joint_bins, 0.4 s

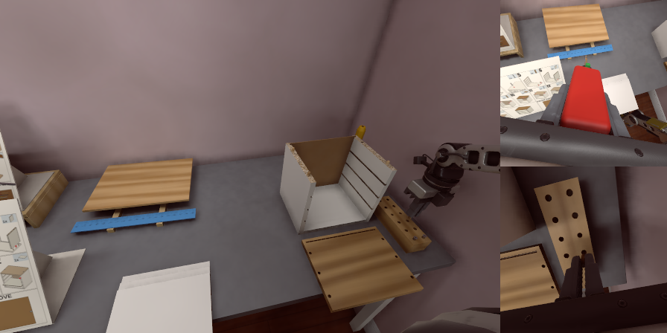R joints 64 87 -100 63 -72 57 -16, 287 -654 847, 1 0 -100, -23 -97 -1, 6. L joints 123 76 -96 108 -70 78 -5, 448 295 1213, 43 -37 -82, -65 -76 0, 42. Torso joints 469. Base. Head -25 39. Camera 118 -36 1354, 71 -33 -63, -42 -91 0

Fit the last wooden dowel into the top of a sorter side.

151 154 164 156 97 180 142 0 128 128 128 128 128 128 128 73 128 128 128 128 128 128
